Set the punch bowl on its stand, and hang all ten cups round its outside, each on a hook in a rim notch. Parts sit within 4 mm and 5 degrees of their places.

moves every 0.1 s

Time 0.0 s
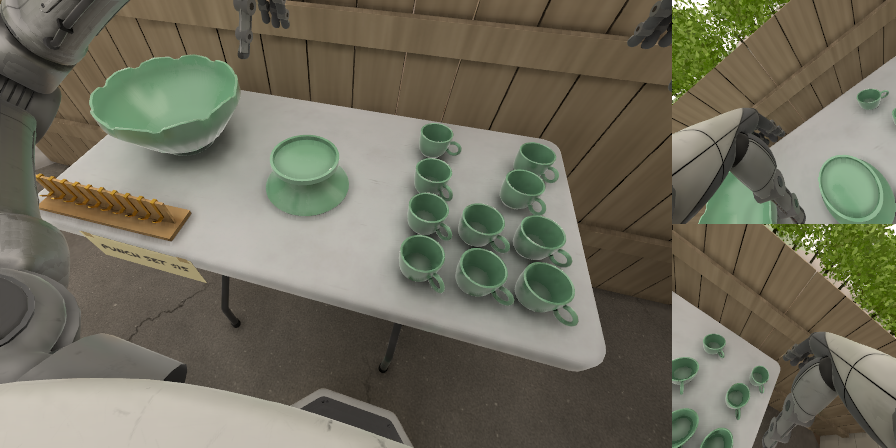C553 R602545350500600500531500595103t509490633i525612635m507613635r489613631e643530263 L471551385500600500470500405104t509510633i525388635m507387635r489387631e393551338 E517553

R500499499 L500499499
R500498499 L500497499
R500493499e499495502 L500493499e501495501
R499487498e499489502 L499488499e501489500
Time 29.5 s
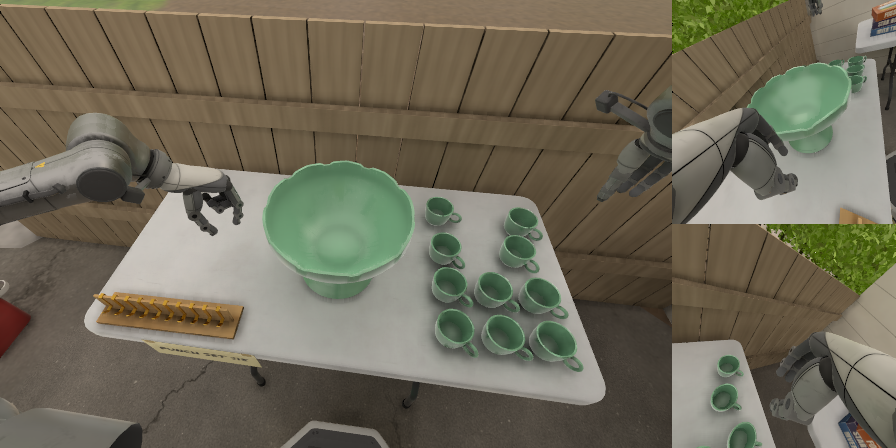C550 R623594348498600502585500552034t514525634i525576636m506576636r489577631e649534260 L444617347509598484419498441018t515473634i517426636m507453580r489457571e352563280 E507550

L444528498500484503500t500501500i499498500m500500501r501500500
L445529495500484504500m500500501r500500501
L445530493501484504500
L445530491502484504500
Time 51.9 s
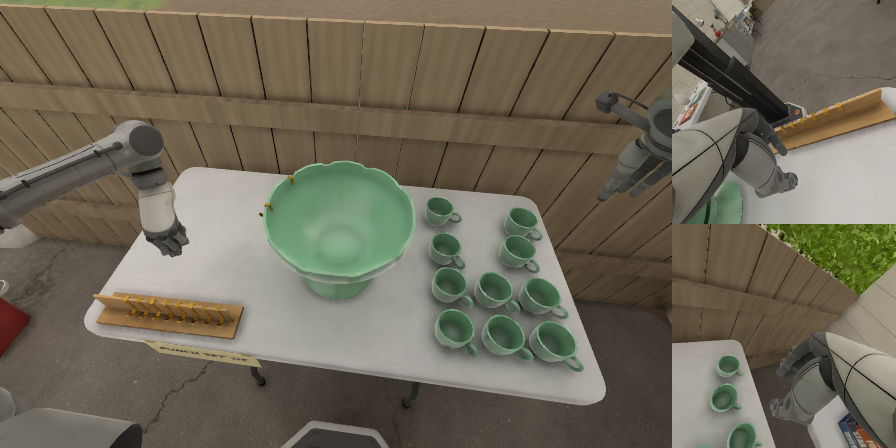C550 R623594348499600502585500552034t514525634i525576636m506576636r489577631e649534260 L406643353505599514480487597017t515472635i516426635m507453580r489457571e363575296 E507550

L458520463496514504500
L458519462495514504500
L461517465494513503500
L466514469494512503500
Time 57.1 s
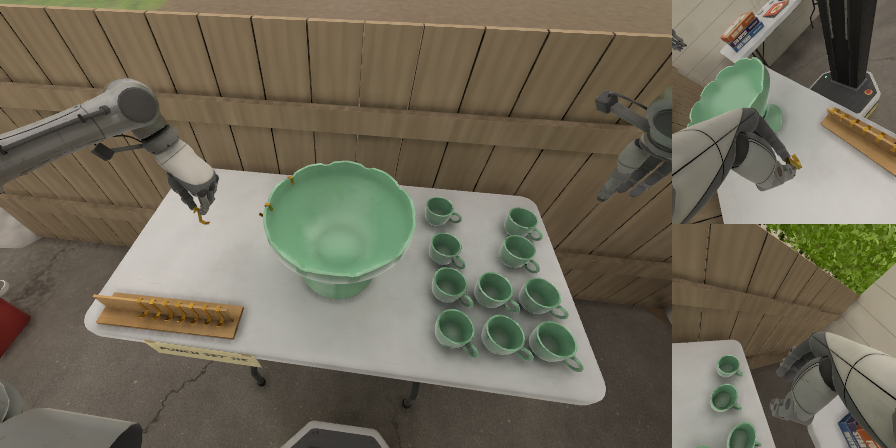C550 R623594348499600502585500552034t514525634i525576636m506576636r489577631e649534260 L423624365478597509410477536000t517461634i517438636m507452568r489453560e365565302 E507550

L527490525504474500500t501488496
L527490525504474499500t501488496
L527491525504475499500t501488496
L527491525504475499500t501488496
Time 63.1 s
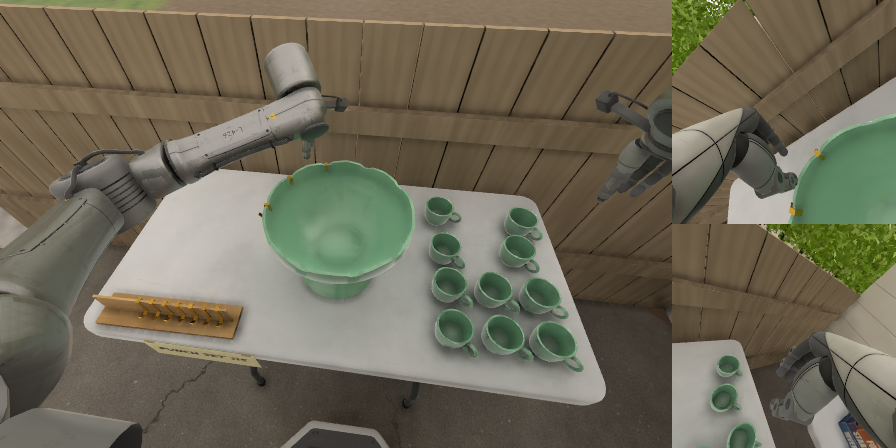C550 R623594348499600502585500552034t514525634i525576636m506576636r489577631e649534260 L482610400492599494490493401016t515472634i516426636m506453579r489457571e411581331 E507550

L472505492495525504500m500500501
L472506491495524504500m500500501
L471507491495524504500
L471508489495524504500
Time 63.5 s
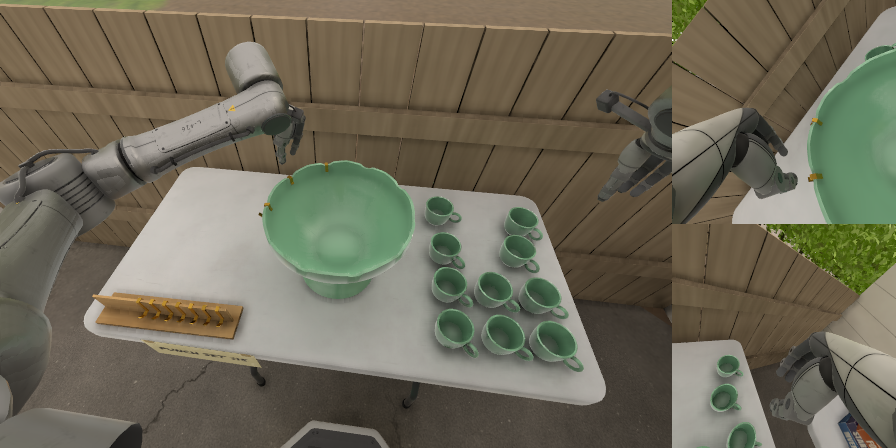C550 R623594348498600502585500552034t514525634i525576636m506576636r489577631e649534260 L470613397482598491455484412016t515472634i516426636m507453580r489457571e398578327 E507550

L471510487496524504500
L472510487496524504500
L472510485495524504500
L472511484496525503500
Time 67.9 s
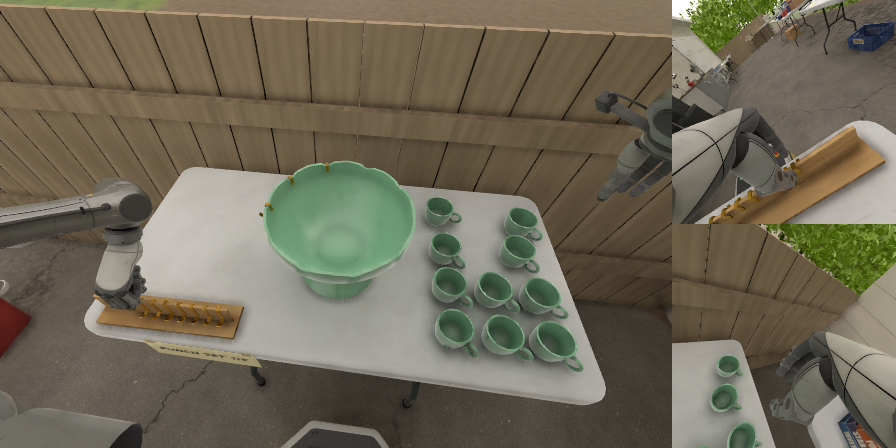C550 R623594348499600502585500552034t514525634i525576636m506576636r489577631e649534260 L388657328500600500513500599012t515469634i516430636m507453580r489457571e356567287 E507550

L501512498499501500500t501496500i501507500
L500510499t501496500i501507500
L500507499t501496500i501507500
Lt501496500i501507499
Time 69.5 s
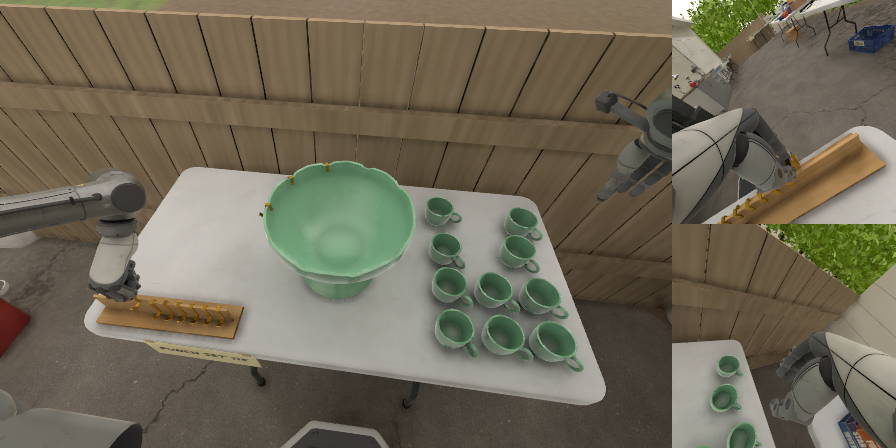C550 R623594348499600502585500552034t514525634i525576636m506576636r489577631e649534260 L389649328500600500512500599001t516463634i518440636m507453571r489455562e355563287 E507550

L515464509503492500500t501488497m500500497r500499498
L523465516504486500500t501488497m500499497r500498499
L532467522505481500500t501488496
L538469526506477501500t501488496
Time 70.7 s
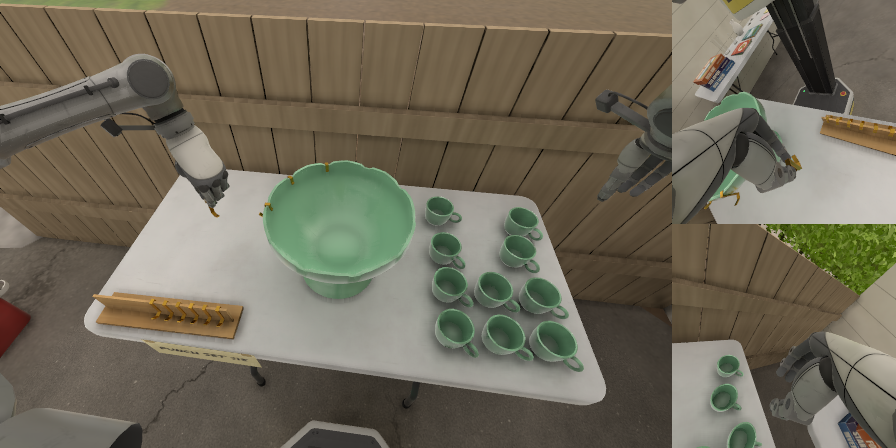C550 R623594348499600502585500552034t514525634i525576636m506576636r489577631e649534260 L435613364486598517425479563002t516463634i518440636m507451568r489453561e368558308 E507550

L542480533505474498500t501488496
L543481533505474497500t501488496
L543483533505475497500t501488496
L542485533504475497500t501488496
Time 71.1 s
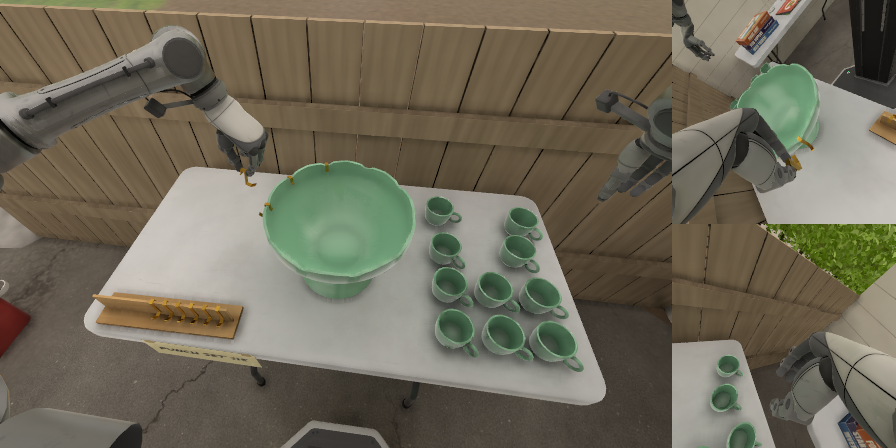C550 R623594348499600502585500552034t514525634i525576636m506576636r489577631e649534260 L454605378483597516407479529002t516463634i518440636m507451568r489453561e378559318 E507550

L543487532504474496500t501488496e527501522
L543489531504474495500t501488496
L542492529504475495500t501488496
L542494528503475495500t501488496
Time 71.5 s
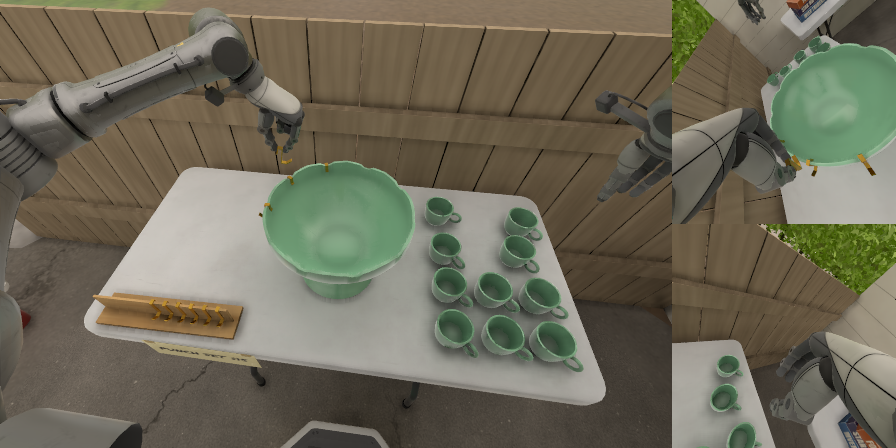C550 R623594348499600502585500552034t514525634i525576636m506576636r489577631e649534260 L472602391483598513402484492002t516463634i518440636m507451568r489453561e390560327 E507550

L542497527503475495500t501488496
L542499525503475495500t501488497
L542502522502475494500t501488497
L541504519502475494500t501488497
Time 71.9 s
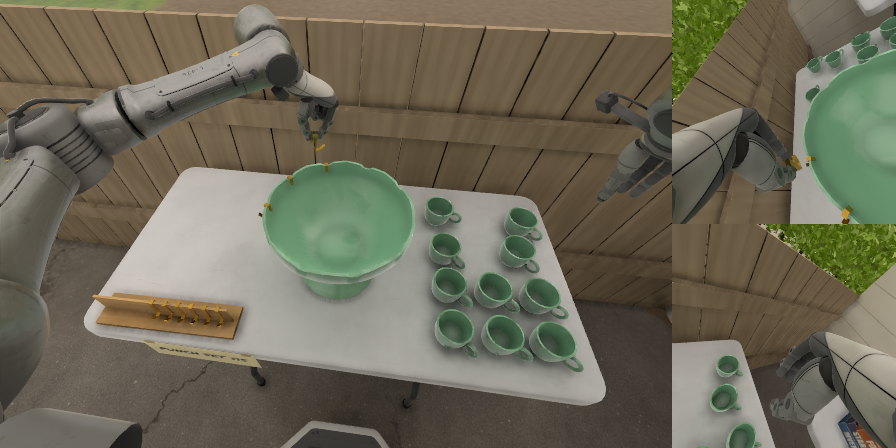C550 R623594348499600502585500552034t514525634i525576636m506576636r489577631e649534259 L491601402486599508411491456002t516463634i518440636m507451568r489453561e404563334 E507550

L540508515502475494500t501488496i502511496
L540512510501474494500t501488496
L540516503500474494500t501488496
L538520496500474494500t501488496
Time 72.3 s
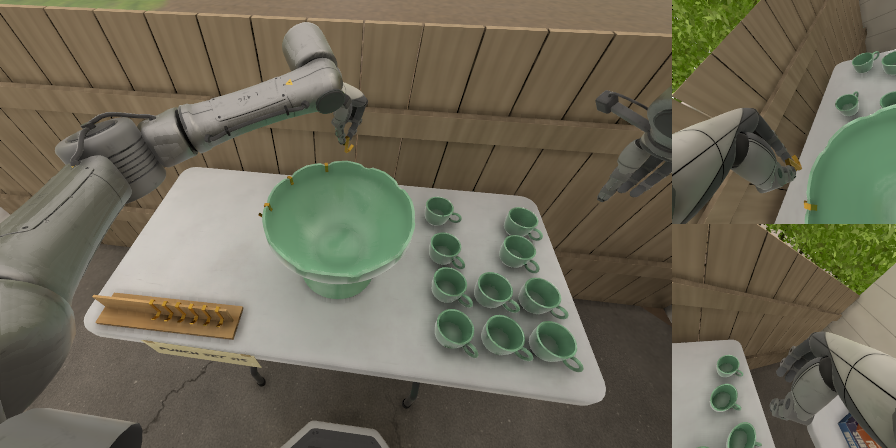C550 R623594348499600502585500552034t514525634i525576636m506576636r489577631e649534259 L508607405493600503433497426001t516463634i518440636m507451568r489453561e419570337 E507550

L533522490499477494500t501488496
L527521487499480495500t501488497
L518516489500486496500t501488497
L511511491500491498500t501488497
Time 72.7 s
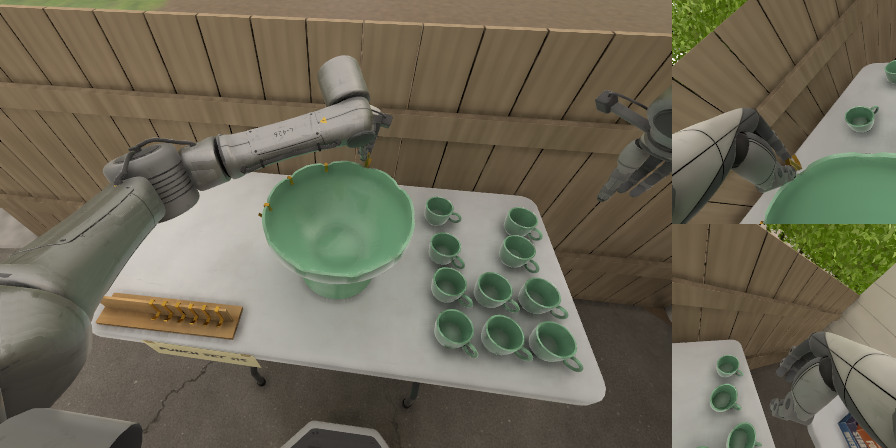C550 R623594348499600502585500552034t514525634i525576636m506576636r489577631e649534260 L518614401499600500453500412002t516463634i518440636m507451568r489453561e429580336 E507550

L505505495t501488496
Lt501488496
Lt501488496
Lt501488496
Lt501488496
Lt501488496
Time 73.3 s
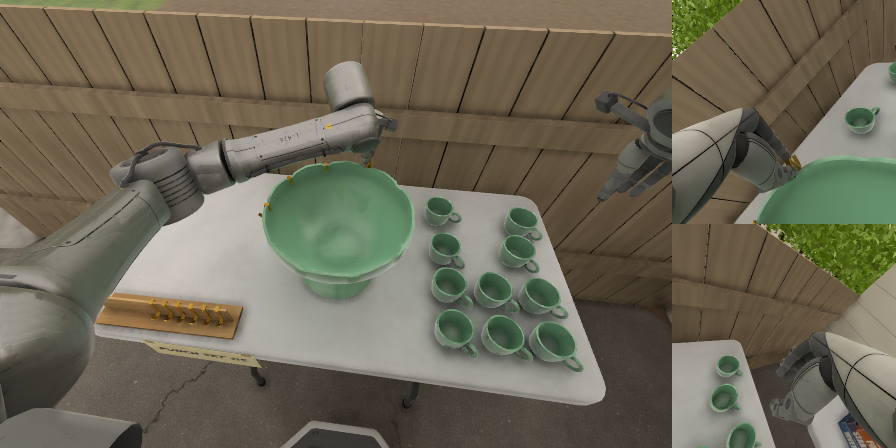C550 R623594348499600502585500552034t514525634i525576636m506576636r489577631e649534260 L520616400499600500456500410001t516463634i518440636m507451568r489453561e431581336 E507550

L498499498t501488496
Lt501488496
Lt501488497
L498499499t501488497
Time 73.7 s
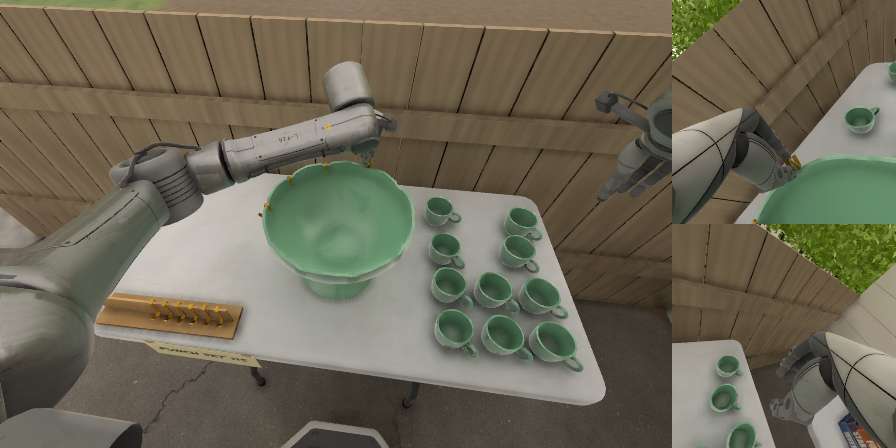C550 R623594348499600502585500552034t514525634i525576636m506576636r489577631e649534260 L520616400499600500456500410001t516463634i518440636m507451568r489453561e431581336 E507550

Lt501488496
Lt501488496
L498500498500499499500
L497502498500497499500
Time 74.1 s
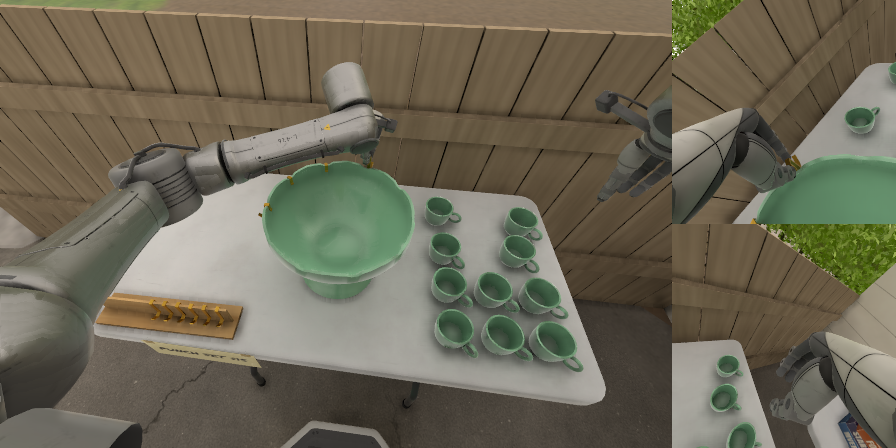C550 R623594348499600502585500552034t514525634i525576636m506576636r489577631e649534260 L520616400500600500457500410001t516463634i518440636m507451568r489453561e430581336 E507550

L496505498501496499500
L496508497501496499500
L496509497501497499500
L498508498e500503499
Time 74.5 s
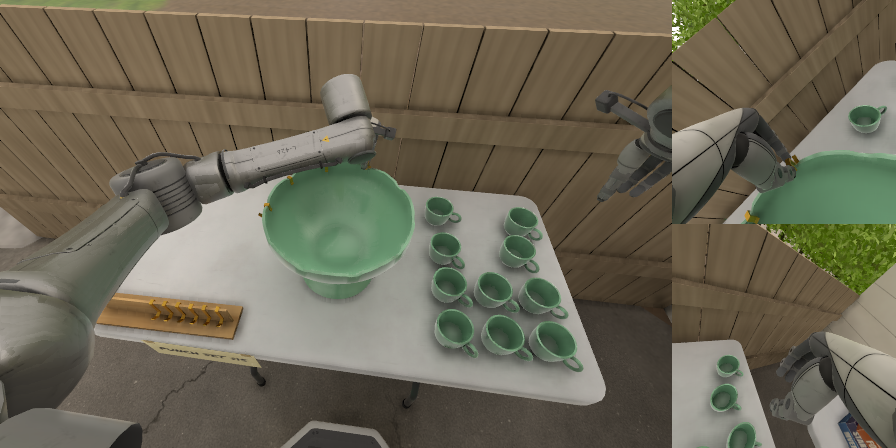C550 R623594348499600502585500552034t514525634i525576636m506576636r489577631e649534260 L518620399501600501462501407001t516463634i518440636m507451568r489453561e429584334 E507550

L499508498
L498507499
L498507499
L499504499
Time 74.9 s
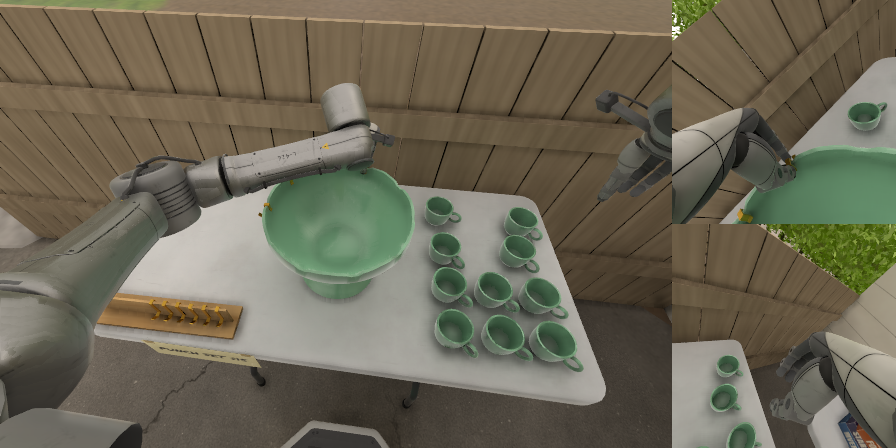C550 R623594348499600502585500552034t514525634i525576636m506576636r489577631e649534260 L518623399501600501462501407001t516463634i518440636m507451568r489453561e429586334 E507550

L499502499
hold
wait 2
L499499499t501494498i501506498
L499500499t500499500i500501500
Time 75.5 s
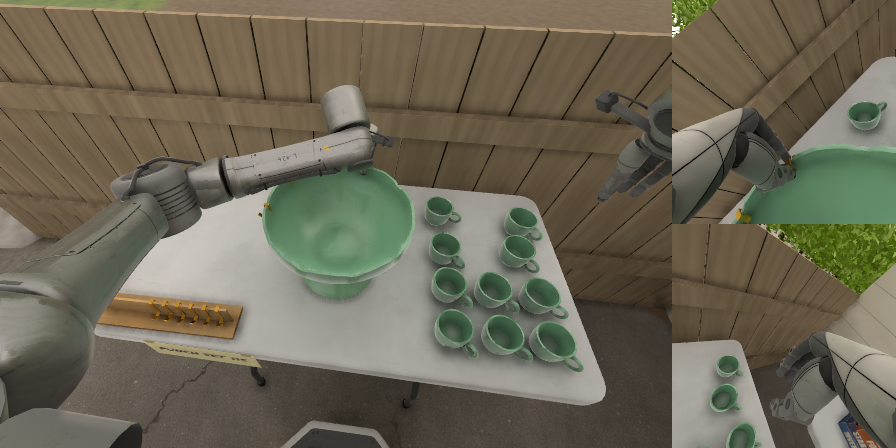C550 R623594348499600502585500552034t514525634i525576636m506576636r489577631e649534260 L518624399501600501462501407002t516463634i518440636m507451568r489453561e429586334 E507550

Lt500501500i500499500
L499498499
L499493499t500501500i500499500
L499487499t500501500
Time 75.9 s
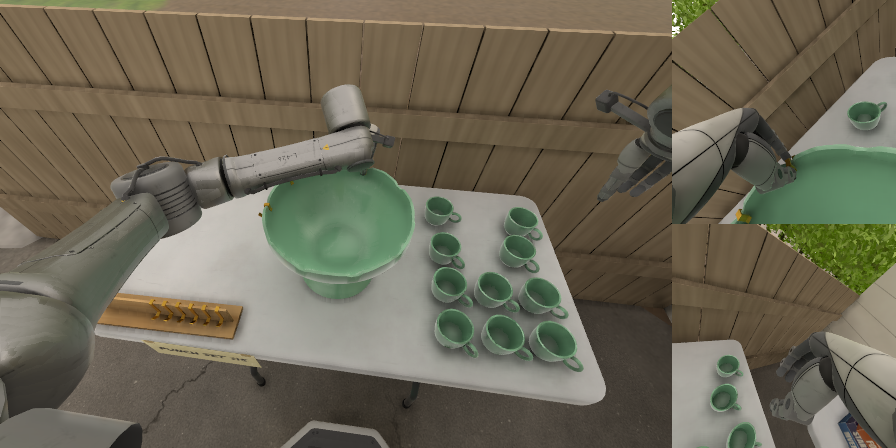C550 R623594348499600502585500552034t514525634i525576636m506576636r489577631e649534260 L518624399501600501462501407004t516465634i518438636m507451568r489453561e429586334 E507550

L497479499500501500500t499505500i499495500m500500501
L493473499499503501500t499508500i499490499m500500502r500502505
L483472500499508502500t499508500i499489499m500501507r500503507
L473475502499513502500t499504500m500501505r500503507
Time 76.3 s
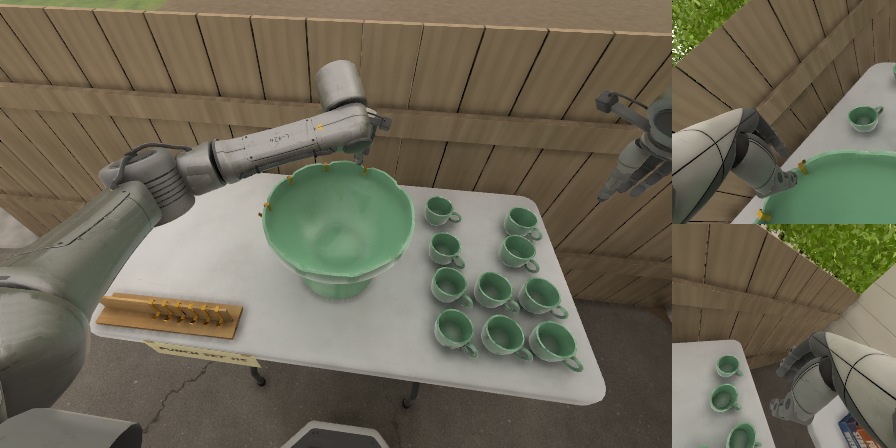C550 R623594348498600502585500552034t514525634i525576636m506576636r489577631e648534260 L515613399499600501457500410015t515472634i517429635m507452571r489455565e426580336 E507550

L461482502498519503500t500501500i499497500m500501507r500501506
L453488502498523504500t500499500m500500506
L449494500498525504500e460480493
L448498498498526505500r500500501
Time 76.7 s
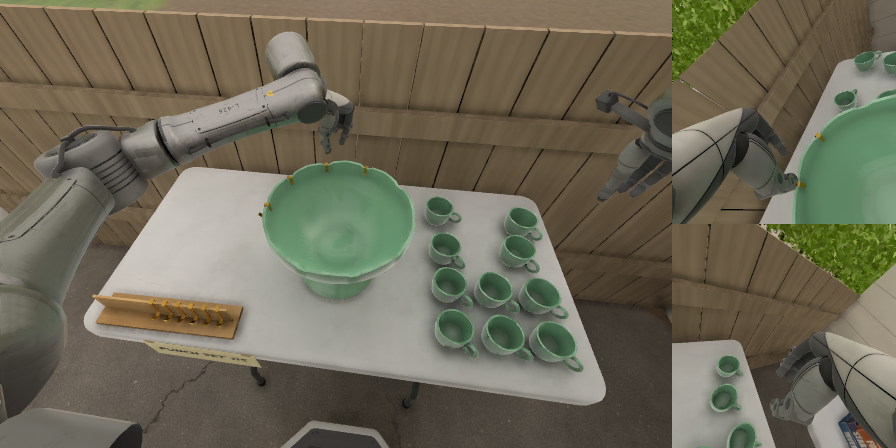C550 R623594348498600502585500552034t514525634i525576636m506576636r489577631e649534259 L497608400494600500431495428017t515473634i516426635m507453579r489457571e410572334 E507550

L448501495499526505500m500500502
L449504493499526504500
L450507490499525504500
L451509487499525504500
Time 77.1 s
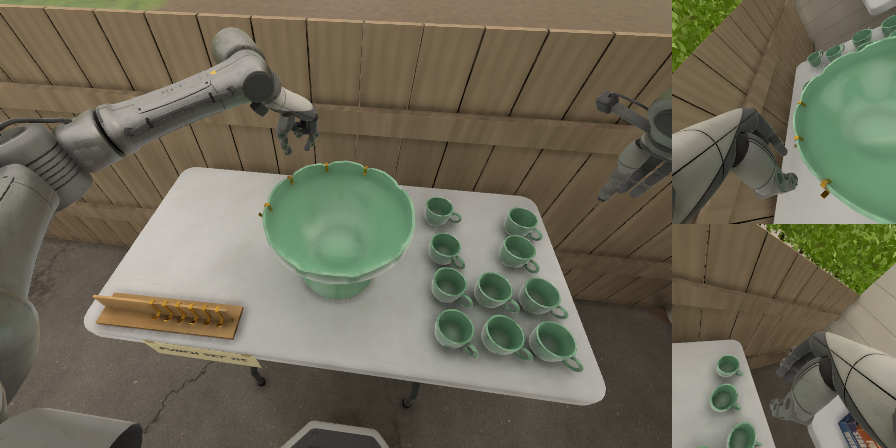C550 R623594348498600502585500552034t514525634i525576636m506576636r489577631e649534259 L478609399488599503411490455017t515472634i516426635m507453580r489457571e395567328 E507550

L453512483499525504500
L455513480499525504500
L458516476499526504500
L460518474499526504500
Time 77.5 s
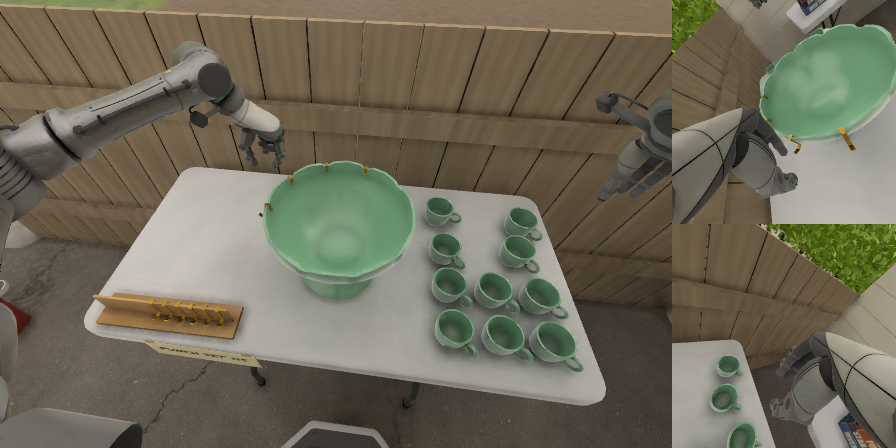C550 R623594348498600502585500552034t514525634i525576636m506576636r489577631e649534259 L456615390484598509401484496017t515472634i516426635m507453580r489457571e383566321 E507550

L461521471498526504500
L463523468498527503500
L464524466497527502500
L465524465497527502500
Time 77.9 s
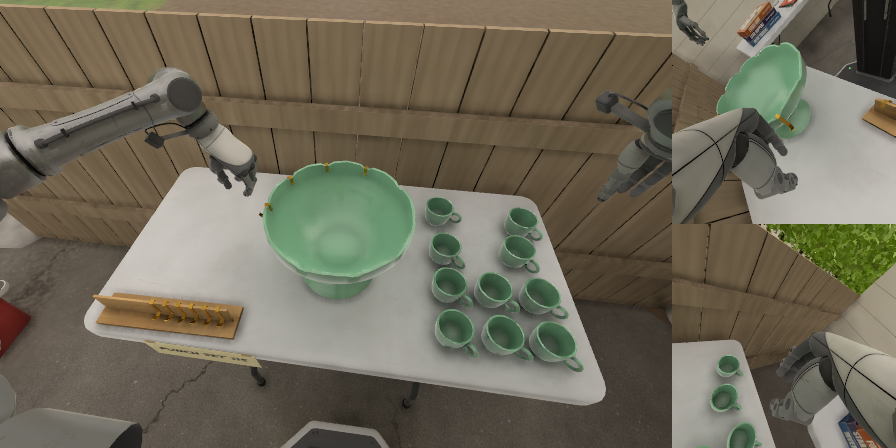C550 R623594348499600502585500552034t514525634i525576636m506576636r489577631e649534260 L442623380484598514407481530017t515472634i516426635m507453580r489457571e375567313 E507550

L466524464496527502500
L466524462496527502500e487501485
L466524462496527502500e488499486
L467523463495527501500
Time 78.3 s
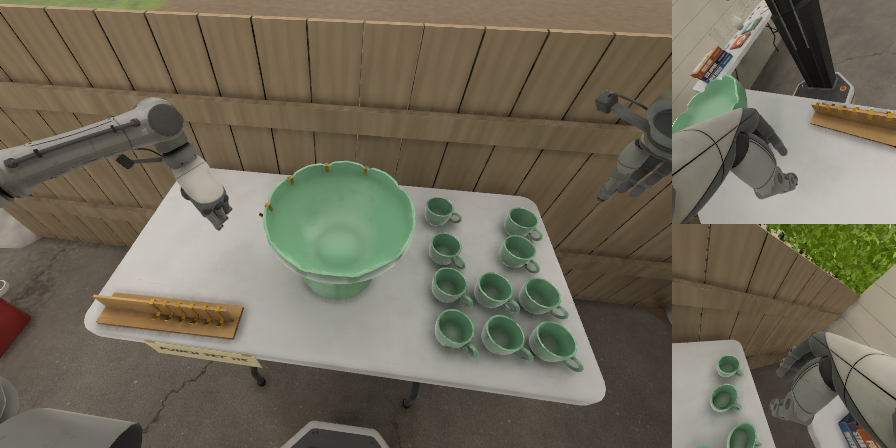C550 R623594348499600502585500552034t514525634i525576636m506576636r489577631e649534260 L426635363488598516430481568017t515472634i516426635m507453580r489457571e368567305 E507550

L468522463495526500500
L469522463494526500500
L469521464494526500500
L469520465494525500500
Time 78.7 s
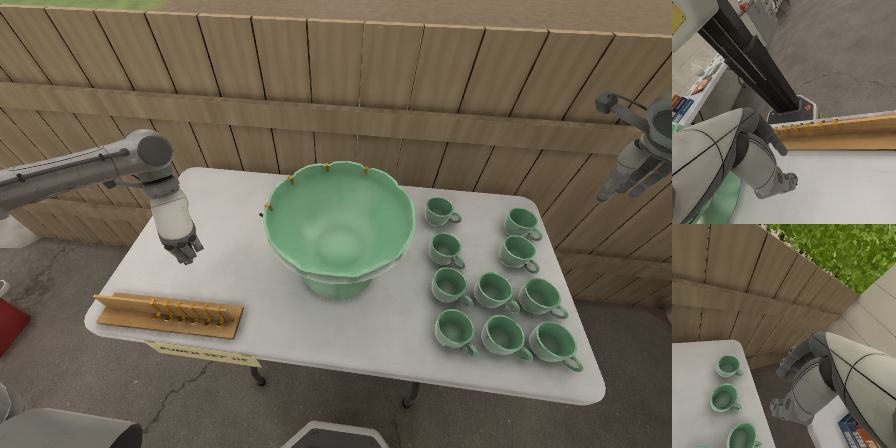C550 R623594348499600502585500552034t514525634i525576636m506576636r489577631e649534260 L413644348495599512461487591017t515472634i516426635m507453580r489457571e363567298 E507550

L469520464494525500500
L469519465494525500500
L472517468494523499500
L476514472494520499500
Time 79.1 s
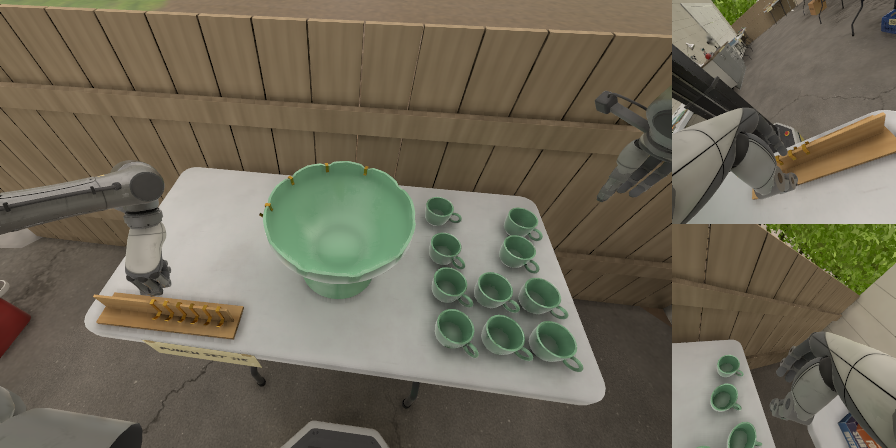C550 R623594348499600502585500552034t514525634i525576636m506576636r489577631e649534260 L402651335499600506492494600017t515472634i516426635m507453580r489457571e358567292 E507550

L483510479496514500500
L489506487498509501500
L495502494
L499500497499501500500
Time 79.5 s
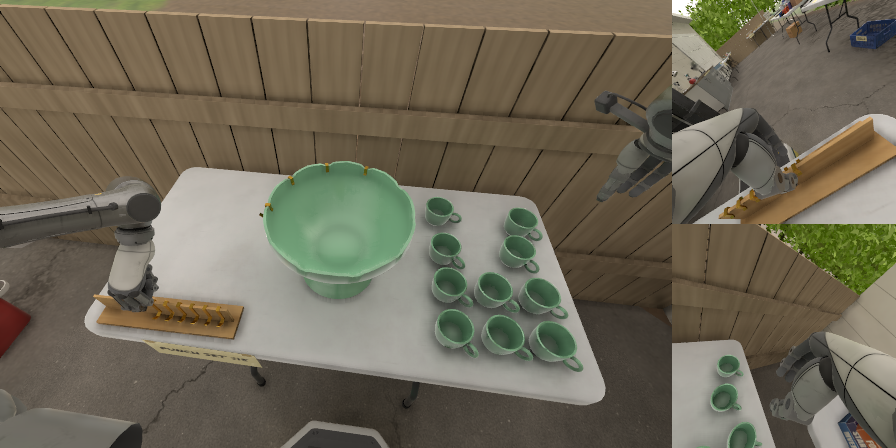C550 R623594348499600502585500552034t514525634i525576636m506576636r489577631e649534260 L395655327500600501512499599017t515472634i516426635m507453580r489457571e357567289 E507550

hold
hold
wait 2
L500500500
hold
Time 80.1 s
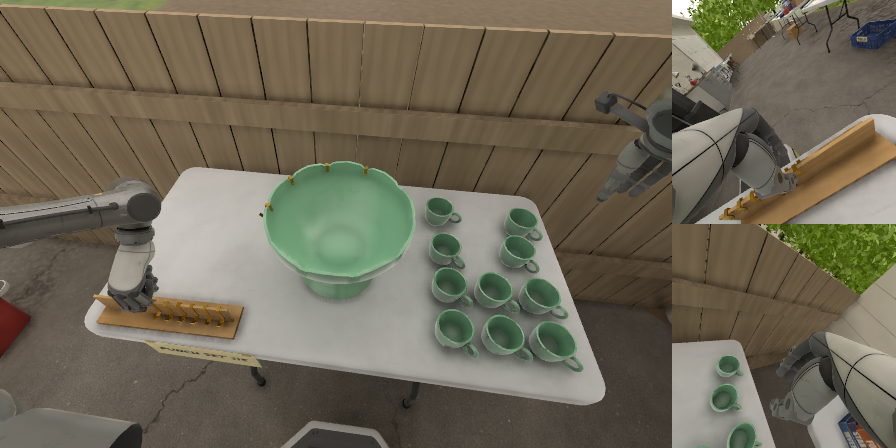C550 R623594348499600502585500552034t514525634i525576636m506576636r489577631e649534260 L395655327500600500512500599017t515472634i516426635m507453580r489457571e357567289 E507550

hold
hold
L501502499t501497500i500503500
L501506499500501501500t501495500i500504500
L501510498i500504500
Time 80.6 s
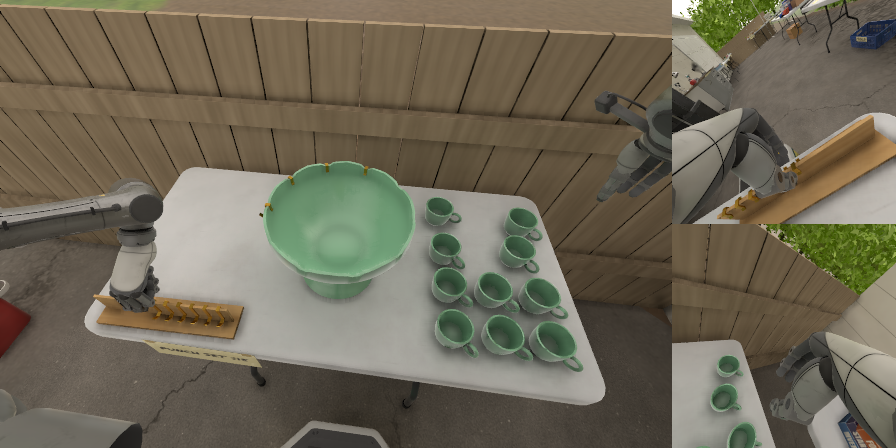C550 R623594348499600502585500552034t514525634i525576636m506576636r489577631e649534260 L395656327500600500512500599015t515471634i516427635m507453580r489457571e358568290 E507550

L502512498t501496500i500505500
L501510499t500496500i500505500
L500507499i500505500
Lt501496500i501505500
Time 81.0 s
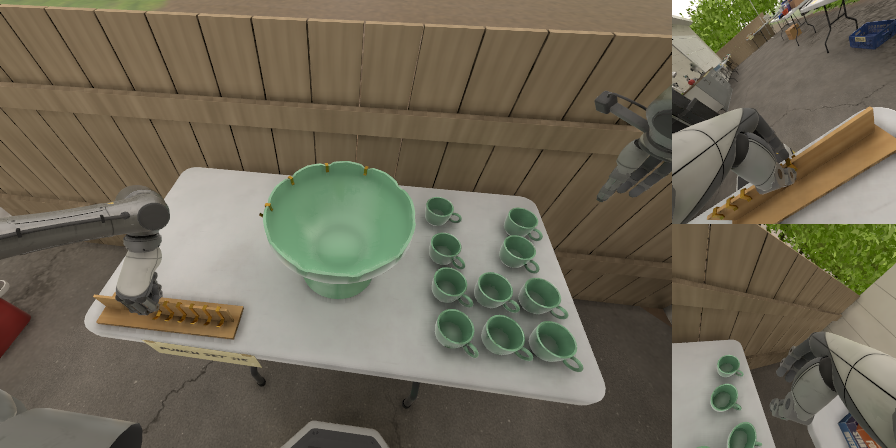C550 R623594348499600502585500552034t514525634i525576636m506576636r489577631e649534260 L396661327499600500513500599006t516465634i517434635m507453580r489457571e359571290 E507550

Lt501496500i501505500
Lt501496500i501505500
Lt500501500i500505500
Lt500496499i500504499m500500499
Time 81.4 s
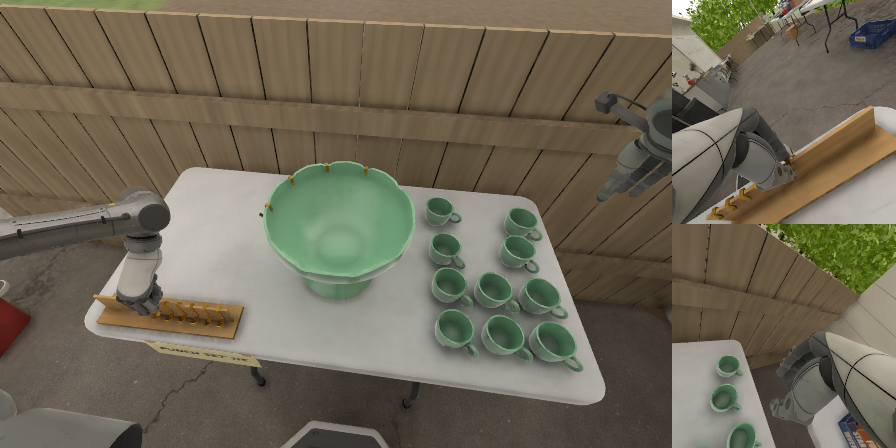C550 R623594348499600502585500552034t514525634i525576636m506576636r489577631e649534260 L396662327499600500513500599002t516463635i517437636m507453580r489457571e359571290 E507550

Lt501491497i501508497m500500497r500500498
Lt502486495i502510495m500500496r500500497
L500495499t501487496r500500497
L500490499t501487496i502512496m500500497r500500497
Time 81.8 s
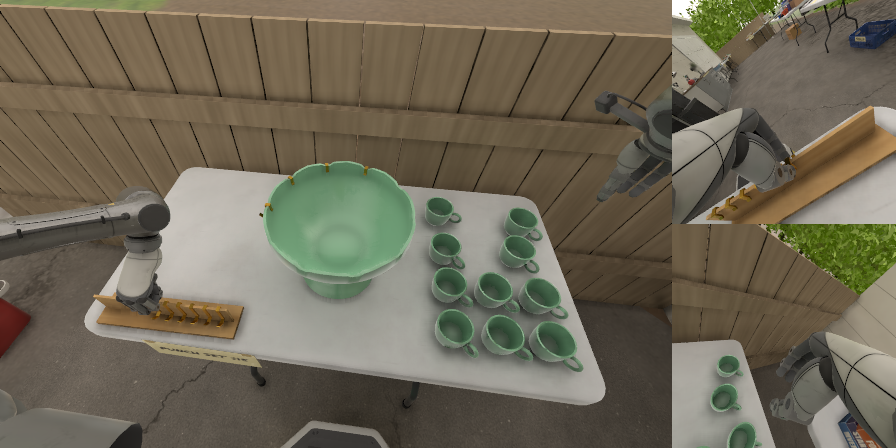C550 R623594348499600502585500552034t514525634i525576636m506576636r489577631e649534260 L396661327499600500513500599000t517462634i517438635m507453577r489457569e359571290 E507550

L500482499t501488496m500500497r500500497
L500474499t501488496m500500497r500500497
L503468500500499500500t501488497m500500497r500499497
L506464502500497500500t501488497m500500497r500499497
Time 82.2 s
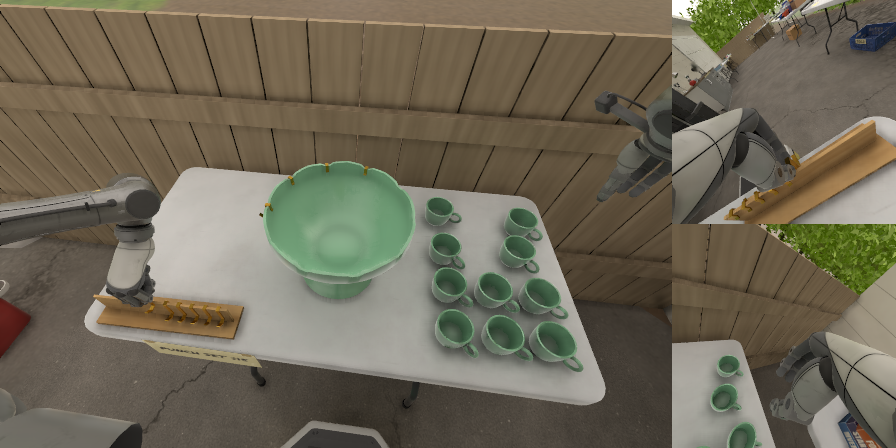C550 R623594348499600502585500552034t514525634i525576636m506576636r489577631e649534260 L396651327499600500512500599000t517462634i517438636m507453573r489456565e357565289 E507550

L515462506501494500500t501488497m500500497r500499497e501480508
L524462509502490500500t501488496m500500497r500499497e503485510
L535462512503486500500t501488496m500500497e506492513
L542463515503483499500t501488496m500499497r500499499e509495517
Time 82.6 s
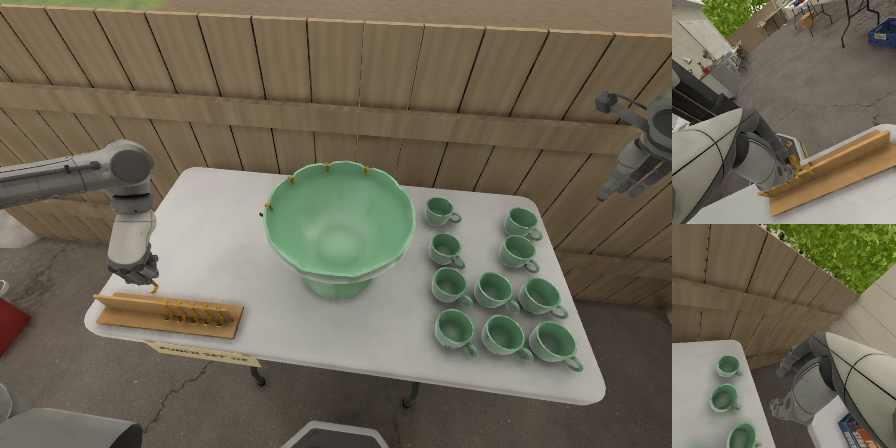C550 R623594348499600502585500552034t514525634i525576636m506576636r489577631e649534260 L404636330499600503501497600000t517462634i517438636m507452570r489455561e357558292 E507550

L546464518503481499500t501488496r500498499e512494522
L548466519503480499500t501488496e514498523
L549467519503480499500t501488496e516501524
L550468520503480498500t501488496e518501525
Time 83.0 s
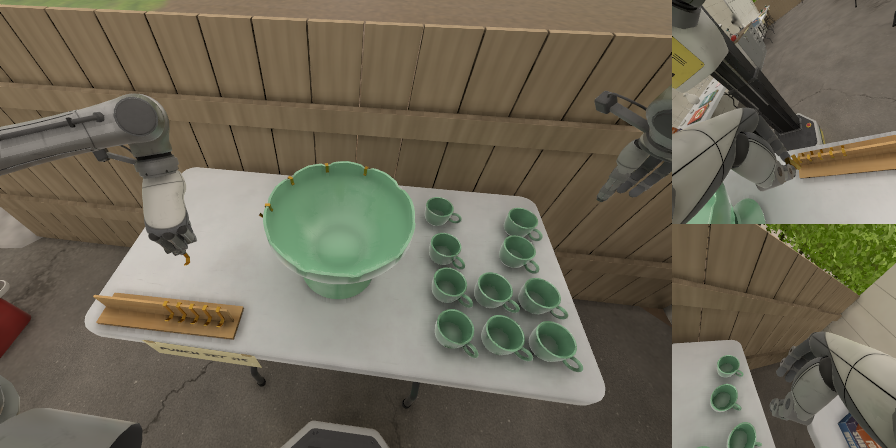C550 R623594348499600502585500552034t514525634i525576636m506576636r489577631e649534260 L426620339497600508470491595000t517462634i517438636m507451568r489453560e363556301 E507550

L552470521503480498500t501488496e519501526
L553471522503480497500t500488496e523500528
L554474522503480497500t500488496e523501527
L555476522502479497500t500488496e525501527
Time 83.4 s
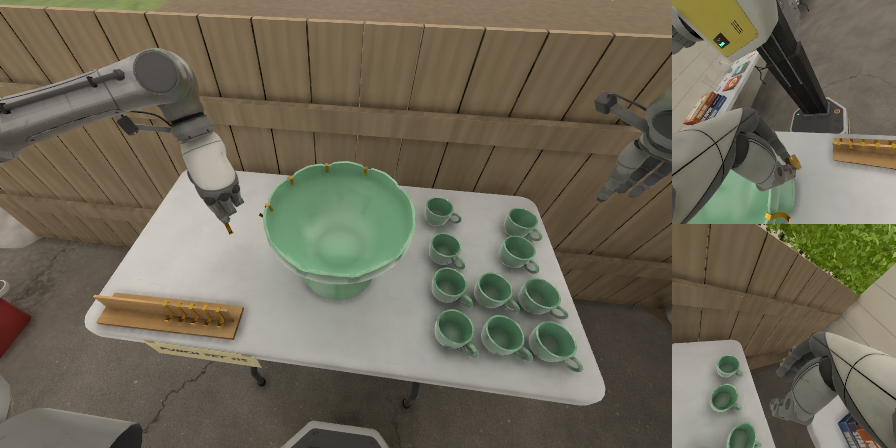C550 R623594348499600502585500552034t514525634i525576636m506576636r489577631e649535260 L446609348497599511447489584000t517461634i517438636m507451568r489453560e372555312 E507550

L556480522502479497500t500488496
L556482523502480497500t500488496
L556487523502480496500t500488496
L556489523502480496500t500488496
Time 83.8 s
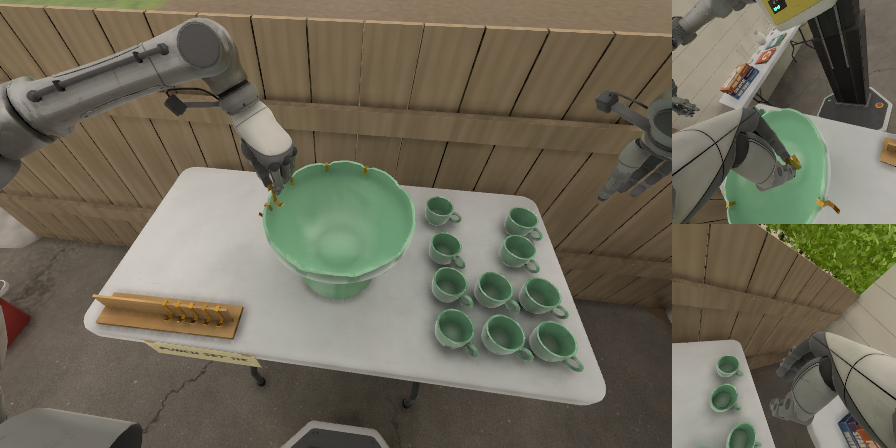C550 R623594348499600502585500552034t514525634i525576636m506576636r489577631e649534260 L472600359496599512421490561001t517462634i517438636m507451568r489453560e385556324 E507550

L557491523501480496500t500488496
L558493523501480495500t500488496e537502522
L559496523501479495500t500488496
L559498523501478495500t500488496
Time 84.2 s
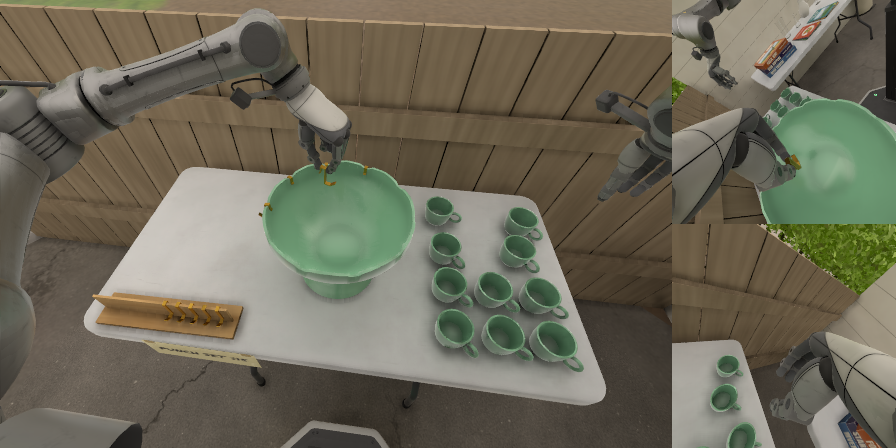C550 R623594348499600502585500552034t514525634i525576636m506576636r489577631e649534260 L497597369497599510406494535001t517462634i517438636m507451568r489453560e400557333 E507550

L559501522501477495500t500488496
L558504522500476495500t500488496
L555508520499476496500t500488496
L550513518499476496500t500488496
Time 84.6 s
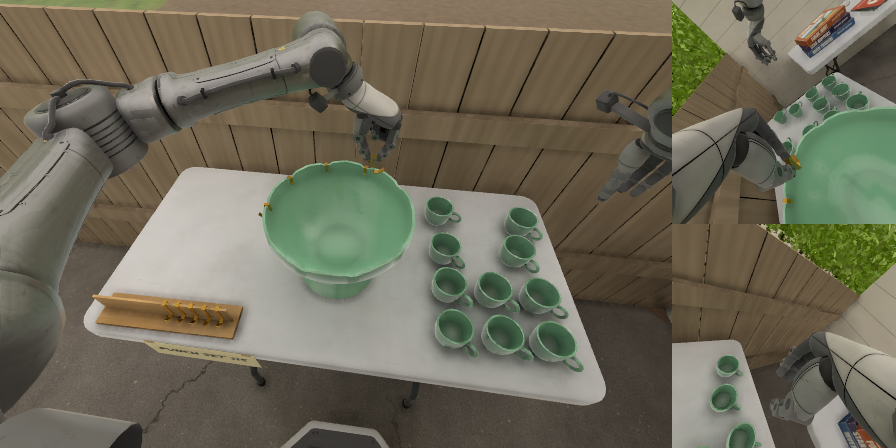C550 R623594348499600502585500552034t514525634i525576636m506576636r489577631e649534260 L522598378499600507400499501001t517462634i517438636m507451568r489453560e419560339 E507550

L542520513499475496500t500488496
L532525509498475497500t500488496
L521529504497478498500t500488496
L512529500498481499500t500488496
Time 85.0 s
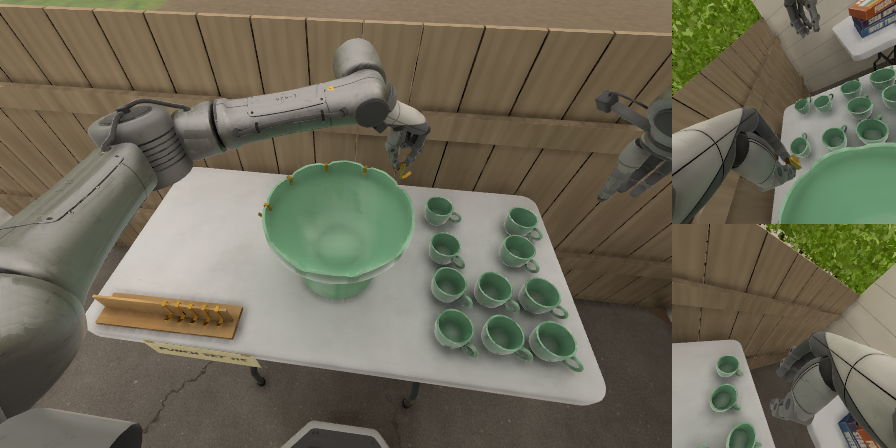C550 R623594348499600502585500552034t514525634i525576636m506576636r489577631e649534260 L536607382500600503405501470000t517462634i517438636m507451568r489453560e431567340 E507550

L506523498498486499500t500488496
L502515498499491499500t500488496
L499507498500496500500t500488496
Lt500488496i502513495
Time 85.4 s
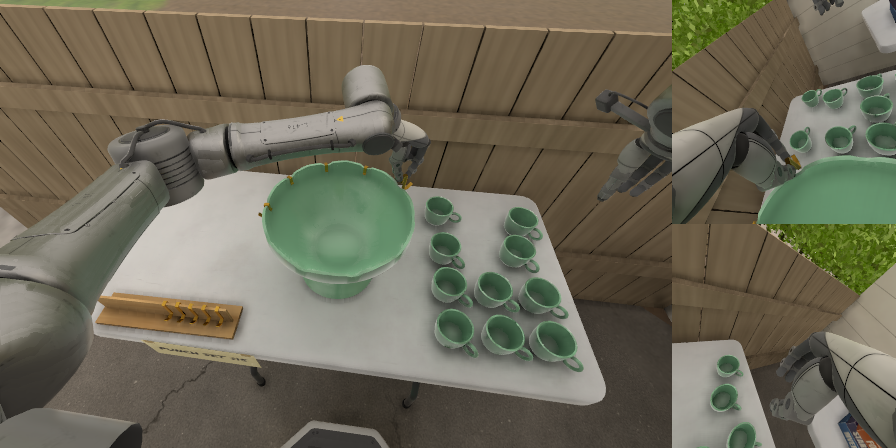C550 R623594348499600502585500552034t514525634i525576636m506576636r489577631e649534260 L539615382500600500412500453001t517462634i517438636m507451568r489453560e433573339 E507550

L499500499t500488496
Lt500488496
Lt500488497i502512496
L497501499500499500500t500488496
